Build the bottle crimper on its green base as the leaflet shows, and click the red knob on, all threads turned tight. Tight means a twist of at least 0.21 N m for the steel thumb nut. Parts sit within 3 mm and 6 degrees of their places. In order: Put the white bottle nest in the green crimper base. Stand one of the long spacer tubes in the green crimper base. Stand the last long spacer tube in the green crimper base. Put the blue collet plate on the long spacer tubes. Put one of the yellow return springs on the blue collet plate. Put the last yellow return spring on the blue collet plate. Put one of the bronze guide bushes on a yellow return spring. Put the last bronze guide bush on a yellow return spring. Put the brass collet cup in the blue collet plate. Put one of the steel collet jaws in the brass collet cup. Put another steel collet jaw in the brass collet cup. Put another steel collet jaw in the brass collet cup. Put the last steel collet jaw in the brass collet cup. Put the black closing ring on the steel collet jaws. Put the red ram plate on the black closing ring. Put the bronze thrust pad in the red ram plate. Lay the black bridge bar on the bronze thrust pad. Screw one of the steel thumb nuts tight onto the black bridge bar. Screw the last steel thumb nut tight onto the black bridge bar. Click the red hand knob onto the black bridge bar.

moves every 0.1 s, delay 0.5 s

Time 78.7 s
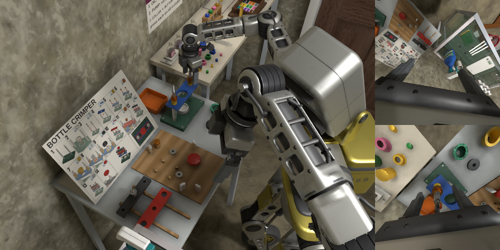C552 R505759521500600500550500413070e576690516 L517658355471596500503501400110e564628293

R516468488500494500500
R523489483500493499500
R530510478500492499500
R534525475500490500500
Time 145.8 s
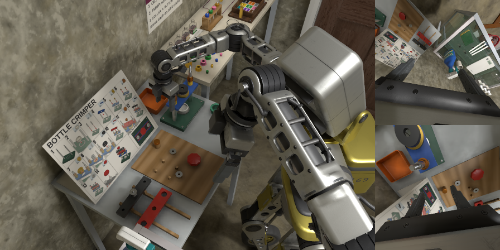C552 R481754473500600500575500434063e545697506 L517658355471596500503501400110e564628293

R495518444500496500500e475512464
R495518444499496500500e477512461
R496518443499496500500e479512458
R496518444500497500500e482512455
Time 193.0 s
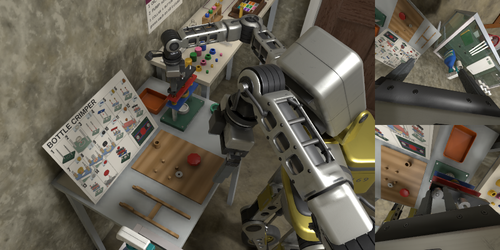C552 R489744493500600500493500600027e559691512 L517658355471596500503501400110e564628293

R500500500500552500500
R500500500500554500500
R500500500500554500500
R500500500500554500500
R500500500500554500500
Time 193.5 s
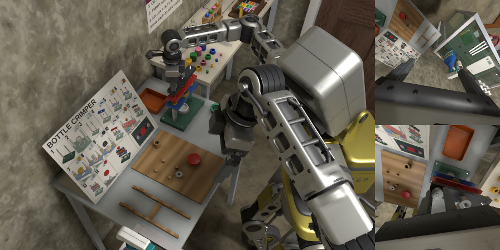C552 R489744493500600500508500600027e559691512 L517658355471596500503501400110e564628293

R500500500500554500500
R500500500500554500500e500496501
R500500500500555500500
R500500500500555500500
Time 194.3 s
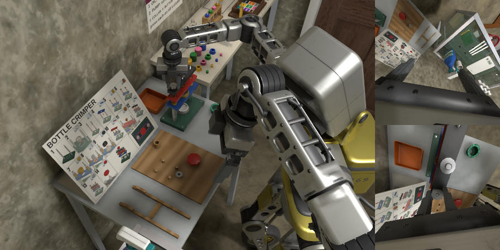C552 R489744493500600500599500487027e559691512 L517658355471596500503501400110e564628293

R501500500500554500500
R501500500500554500500
R500500500500554500500
R500500500500554500500e500497501
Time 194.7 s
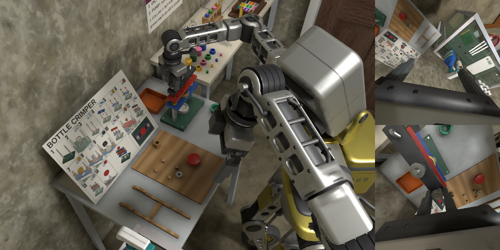C552 R489744493500600500566500424027e559691512 L517658355471596500503501400110e564627293

R500500500500554500500
R501500500499554500500
R501500500499554500500
R500500500500555500500
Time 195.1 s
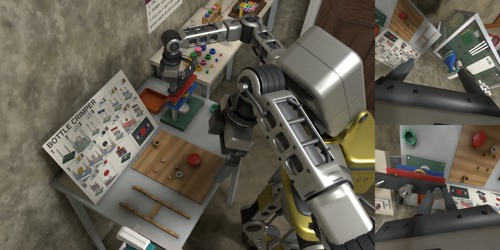C552 R489744493500600500479500402027e559691512 L517658355471596500503501400110e564627293

R500500500500555500500
R500500500500554500500
R500500500500554500500
R500500500500554500500e500496501
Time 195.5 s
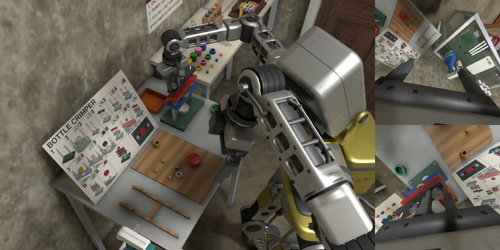C552 R489744493500600500414500448027e559691512 L517658355471596500503501400110e564628293

R500500500500550500500
R500500500500531500500
R500500500500511500500
hold
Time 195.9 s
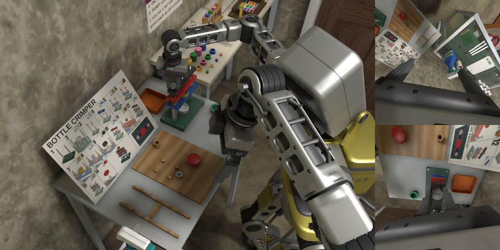C552 R489744493500600500402500518027e559692512 L517658355471596500503501400110e564628293

hold
R500500500500500500510
R500500500500500500508
hold
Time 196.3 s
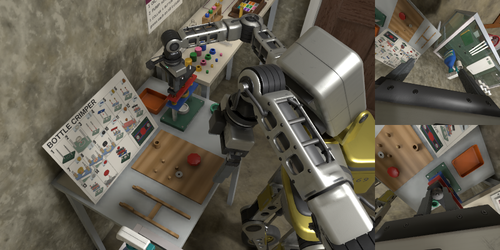C552 R489744493500600500442500582027e559691512 L517658355471596500503501400110e564628293

hold
R500500500500496500500
R500500500500477500500
R500500500500457500500
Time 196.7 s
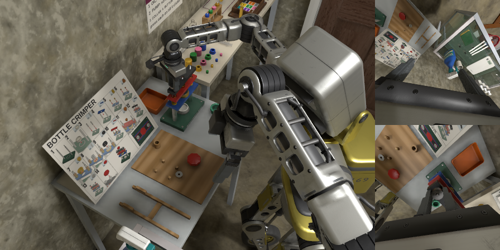C552 R489744493500600500444500583031e559691512 L517658355471596500503501400110e564628293

R500500500500448500500
R500500500500446500500
R500500500500446500500
R500500500500446500500
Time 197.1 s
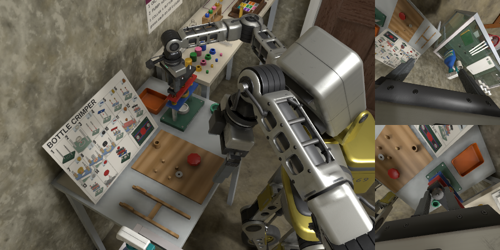C552 R489744493500600500442500581035e559691512 L517658355471596500503501400110e564628293

R500500500500446500500
R500500500500446500500
R500500500500446500500e498498500
R500500500500446500500
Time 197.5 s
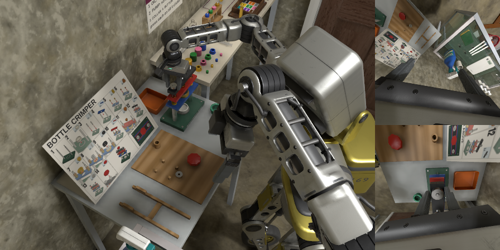C552 R489744493500600500403500522035e559691512 L517658355471596500503501400110e564628293

R500500500500446500500
R500500500500446500500
R500500500500446500500
R500500500500446500500
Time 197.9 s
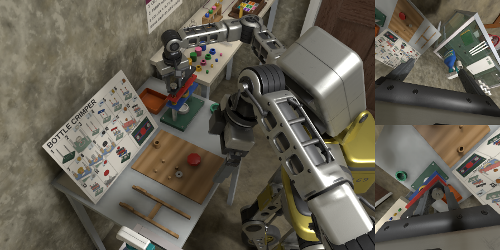C552 R489744493500600500417500444035e559692512 L517658355471596500503501400110e564628293

R500500500500446500500e498498500
R500500500500446500500
R500500500500446500500
R500500500500446500500
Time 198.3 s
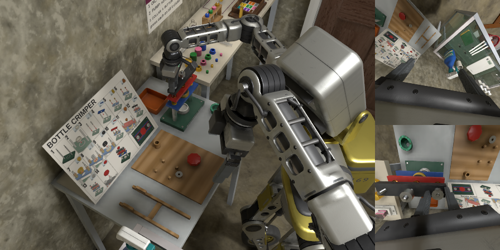C552 R489744493500600500485500401035e559691512 L517658355471596500503501400110e564628293

R500500500500446500500
R500500500500446500500
R500500500500446500500e500496501
R500500500500446501500
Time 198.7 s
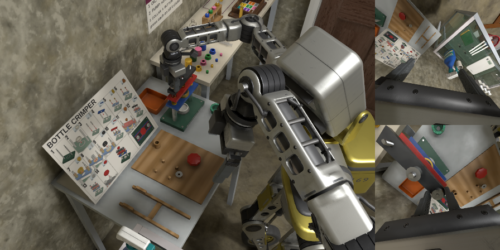C552 R489744493500600500562500422035e559691512 L517658355471596500503501400110e564628293

R500500500500446501500
R500500500500446500500
R500500500500446500500
R500500500500446500500
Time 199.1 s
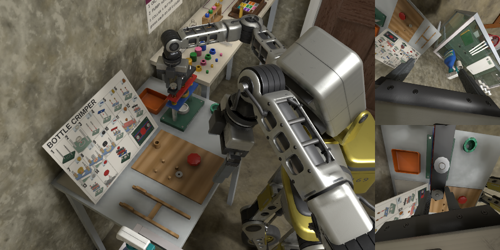C552 R489744493501600500600499492035e559692512 L517658355471596500503501400110e564628293

R500500500500446500500
R500500500500449500500
R500500500500468500500
hold
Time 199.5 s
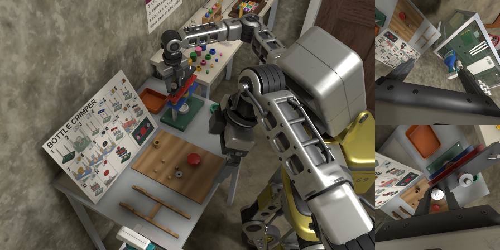C552 R489744493500600500574500568035e559691512 L517658355471596500503501400110e564628293

hold
hold
R500500500500500500477
hold
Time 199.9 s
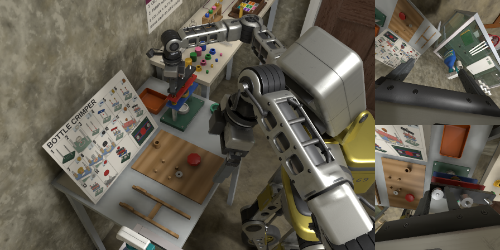C552 R489744493500600500502500600035e559691512 L517658355471596500503501400110e564628293

hold
hold
R500500500500512500500
R500500500500534500500
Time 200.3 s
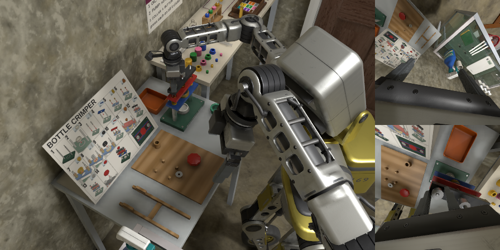C552 R489744493500600500493500600035e559691512 L517658355471596500503501400110e564628293

R500500500500549500500e500497501
R500500500500554500500
R500500500500554500500
R500500500500554500500
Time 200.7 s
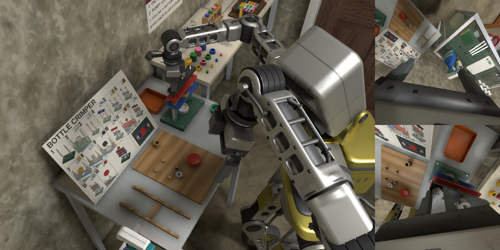C552 R489744493500600500495500600027e559691512 L517658355471596500503501400110e564628293

R500500500500554500500
R500500500500554500500
R500500500500554500500
R500500500500555500500e500496501
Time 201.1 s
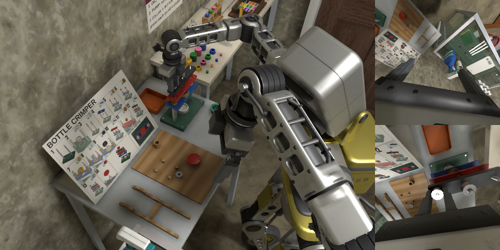C552 R489744493500600500563500578027e559691512 L517658355471596500503501400110e564628293

R500500500500555500500
R500500500500554500500
R500500500500554500500
R500500500500554500500
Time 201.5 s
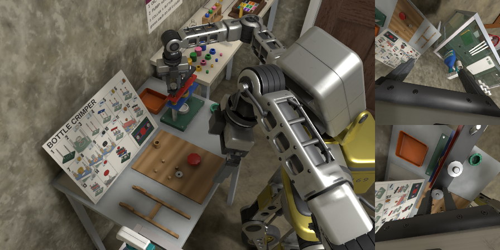C552 R489745493500600500598500518027e559691512 L517658355471596500503501400110e564628293

R500500500500554500500
R500500500500554500500
R500500500500554500500
R500500500500554500500
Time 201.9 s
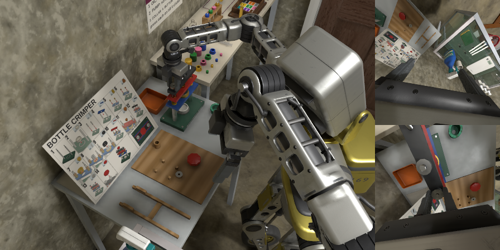C552 R489745493500600500580500439027e559691512 L517658355471596500503501400110e564627293

R500500500500554500500
R500500500500554500500e500497501
R500500500500555500500
R500500500500555500500
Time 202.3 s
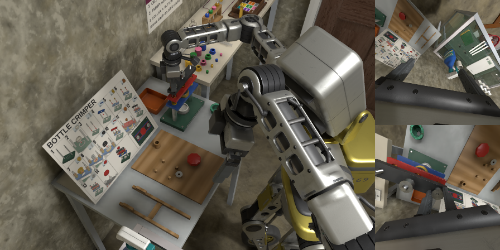C552 R489745493500600500510500400027e559691512 L517658355471596500503501400110e564627293

R500500500500554500500
R500500500500554500500
R500500500500554500500
R500500500500554500500
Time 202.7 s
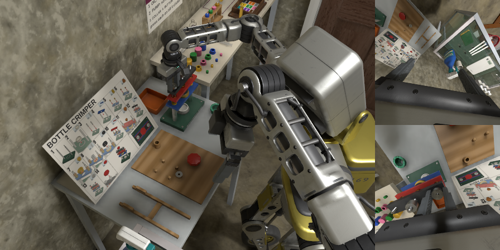C552 R489745493500600500434500425027e559691512 L517658355471596500503501400110e564628293

R500500500500554500500
R500500500500554500500e501497501
R500500500500542500500
R500500500500520500500
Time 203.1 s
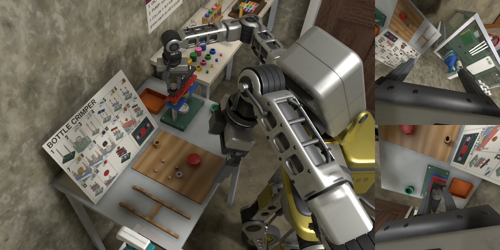C552 R489745493500600500400500498027e558691512 L517658355471596500503501400110e564628293

R500500500500505500500
hold
hold
R500500500500500500510
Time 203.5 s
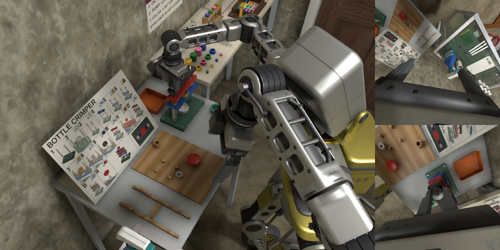C552 R489745493500600500436500577027e559691512 L517658355471596500503501400110e564628293

R500500500500500500508
hold
hold
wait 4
R500500500500489500500
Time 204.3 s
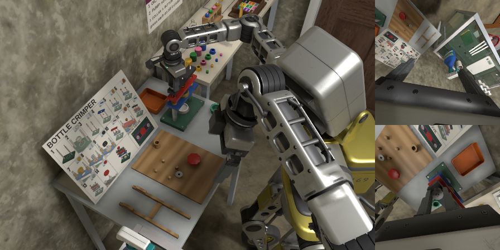C552 R489745493500600500444500583027e559691512 L517658355471596500503501400110e564628293

R500500500500468500500
R500500500500454500500
R500500500500451500500
R500501500500450500500
R500501500500450500500
